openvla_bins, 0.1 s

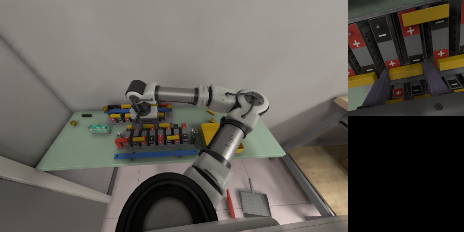R -129 46 589, 0 58 81, -100 5 -4, 53. Base. Head -6 48. Camera 542, 0 -66 -75

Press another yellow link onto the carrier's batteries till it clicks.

128 128 128 128 128 128 146 128 128 128 128 128
